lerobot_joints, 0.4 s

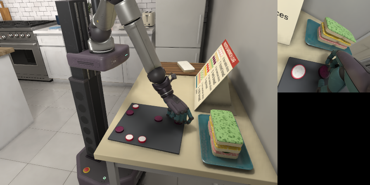R joints 37 60 22 109 21 -25 -39, 536 -134 9, 0 0 -100, 97 -25 0, 31, tips 16 15 107, 16 79 108, 6 43 74, -10 40 66, -22 39 60. Torso joints 768. Base. Camera 683 -800 522, -40 78 -47, 90 44 -4
{"j1.pos": 37.3, "j2.pos": 59.7, "j3.pos": 21.9, "j4.pos": 108.8, "j5.pos": 20.8, "j6.pos": -24.6, "j7.pos": -39.1, "grip.pos": 32, "thumb_x.pos": 15.9, "thumb_y.pos": 15.4, "thumb_z.pos": 107.1, "index_x.pos": 16.2, "index_y.pos": 78.6, "index_z.pos": 107.6, "middle_x.pos": 6.0, "middle_y.pos": 43.4, "middle_z.pos": 74.2, "ring_x.pos": -9.8, "ring_y.pos": 40.2, "ring_z.pos": 66.0, "little_x.pos": -21.7, "little_y.pos": 38.9, "little_z.pos": 59.8, "t1.pos": 767.6, "forward.pos": 0.0, "left.pos": 0.0, "turn_left.pos": 0.0}

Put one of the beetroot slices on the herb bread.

{"j1.pos": 37.3, "j2.pos": 60.3, "j3.pos": 22.0, "j4.pos": 108.6, "j5.pos": 20.4, "j6.pos": -25.1, "j7.pos": -39.0, "grip.pos": 27, "thumb_x.pos": 15.9, "thumb_y.pos": 19.4, "thumb_z.pos": 106.1, "index_x.pos": 16.2, "index_y.pos": 73.6, "index_z.pos": 107.6, "middle_x.pos": 6.0, "middle_y.pos": 43.4, "middle_z.pos": 73.5, "ring_x.pos": -10.0, "ring_y.pos": 40.3, "ring_z.pos": 65.4, "little_x.pos": -20.9, "little_y.pos": 39.2, "little_z.pos": 59.1, "t1.pos": 767.7, "forward.pos": -0.1, "left.pos": -0.2, "turn_left.pos": 0.0}
